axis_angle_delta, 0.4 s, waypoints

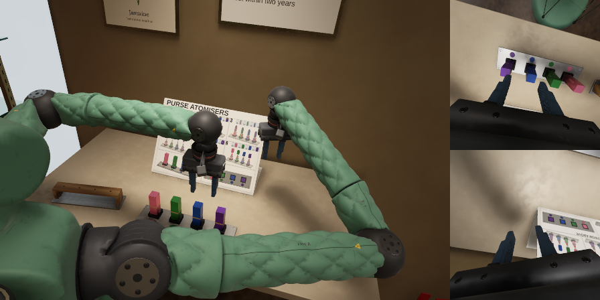R 529 -664 1033, 0 0 -100, 0 100 0, 40. L 363 -406 1035, 1 -1 -100, 41 91 -1, 52. Base. Camera -342 -317 1638, 82 -17 -54, -16 -99 6

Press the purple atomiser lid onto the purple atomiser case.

right position: 0.0 -0.1 -0.1
left position: -0.1 1.4 0.4; rotation: 0.87 0.49 0.01 0.3
base: 0.0 0.0 0.0
